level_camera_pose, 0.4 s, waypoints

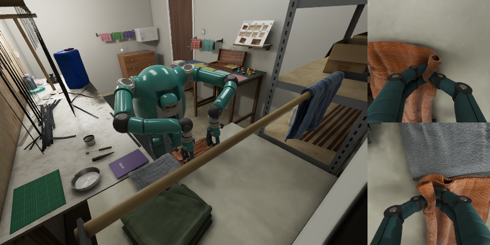R -8 685 659, 2 100 -5, -58 5 81, 1, tips 0 -8 142, 12 10 146, -12 11 146. L 145 685 771, 0 100 -7, 58 -5 -81, 0, tips 0 6 142, 12 -9 146, -12 -8 146. Base. Camera 1554, -3 54 84, 100 5 0
R498671415502600495442505581001t500500500i500500500m500500500 L536671443500600493558495419000t500500500i500500500m500500500 B500500500

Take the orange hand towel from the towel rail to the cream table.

R499673413502600495442506581000t500517491i500484493m500482491 L538673441500600493558494419000t500483491i500517492m500517492
